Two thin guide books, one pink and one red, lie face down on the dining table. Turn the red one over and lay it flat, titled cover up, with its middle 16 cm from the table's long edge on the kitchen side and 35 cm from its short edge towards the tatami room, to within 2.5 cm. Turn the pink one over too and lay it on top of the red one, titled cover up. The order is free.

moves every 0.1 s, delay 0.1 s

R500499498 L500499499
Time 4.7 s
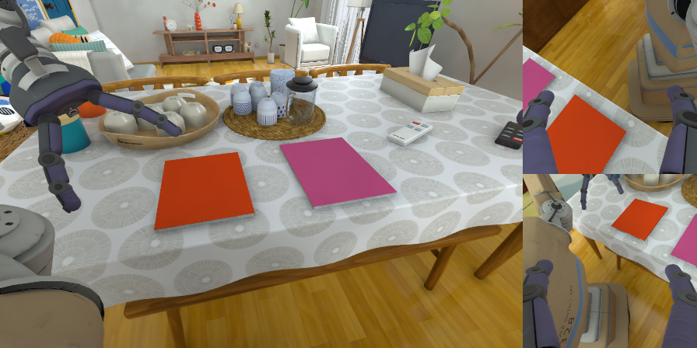C538 R537512273430559541563523574126t500426646i500574647e612501202 L461545315570561462439522424126t500575646i500426647e383520288 E541538

R500498498 L500497499
R500494498e499496500 L500494498e500497503
R499490498e498491500 L500490498e499494504
R499486498e498487499 L500486498e498490505
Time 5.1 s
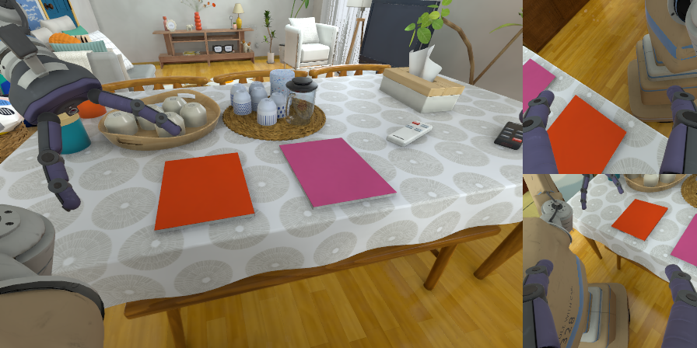C538 R537512273430559541563523574126t500426646i500574647e612502202 L461545315570561462439522424126t500575646i500426647e383520289 E541538

R500483498e498483499 L500482498e498486505
R500479498501500500500e497480499 L500479499501500500500e498482505
R500475498e496477499 L500475499e499479505
R500472499e494475498 L500472498e500478505
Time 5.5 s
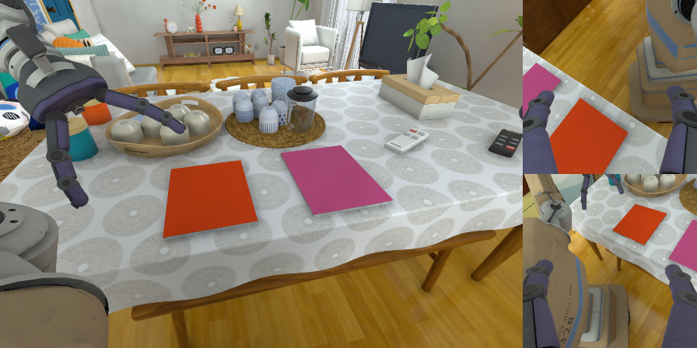C538 R538512274430559541563522574126t500426646i500574647e613502203 L463545317570561462439523424126t500575646i500426647e383522292 E541538

R500475499e495476499 L500474498e500479505
R500476498e496477499 L500476499e499480504
R500478498e497478499 L500478499e499480504
R500478499e497478499 L500478498e499480503
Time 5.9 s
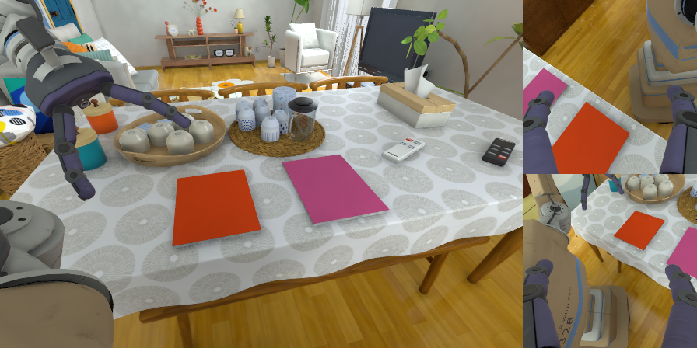C538 R539510276430559541563522575126t500426646i500574647e612501203 L464543318570561462439523424126t500575646i500426647e385522295 E541538

R500478499e497478499 L500477499e499479503
R500478498e497478499 L500477499e500479503
R500478498e497478499 L500477499e499480503
R500480498e498480499 L500480498e499482503
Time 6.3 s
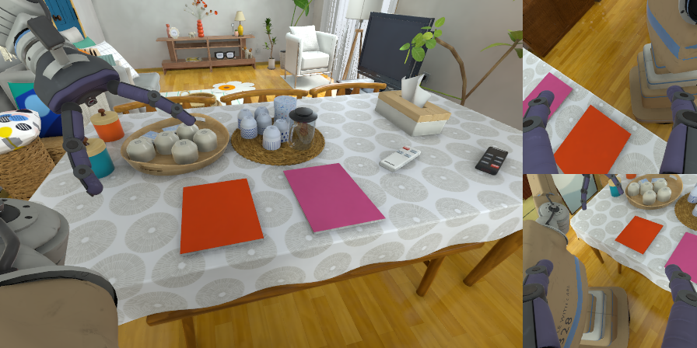C538 R541511278430559541563522575126t500426646i500574647e613501204 L466543320570561462439523424126t500575646i500426647e386523298 E541538

R501478499e497478499 L500478498e500480503
R501478499e497478499 L500478498e500479503
R500479498e497479500 L501478499e500480503
R500480498e498480500 L501479499e500481503
